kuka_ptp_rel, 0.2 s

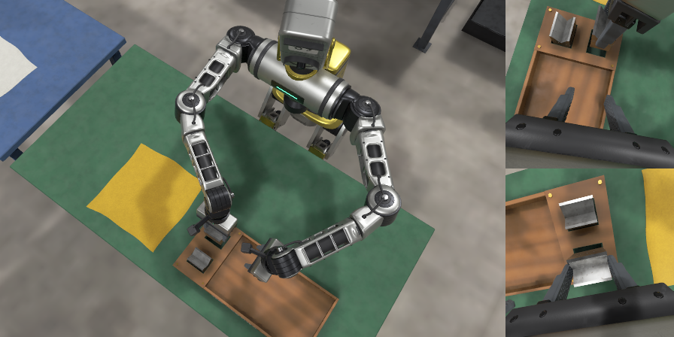R joints 98 -4 -97 54 -87 84 -123, 549 51 890, 17 0 -99, 2 -100 0, 60. L joints 101 42 -102 71 -57 76 -63, 549 195 908, 2 -44 -90, -100 -3 0, 53. Torso joints 303. Base. Camera 758 341 2148, -32 -23 -92, -59 81 0

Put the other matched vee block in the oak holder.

R: PTP_REL {A1 0.02, A2 0.05, A3 0.00, A4 0.08, A5 0.00, A6 -0.01, A7 0.04}
R: GRIP(49.7)
L: PTP_REL {A1 0.02, A2 0.01, A3 0.00, A4 0.05, A5 -0.01, A6 -0.01, A7 0.04}
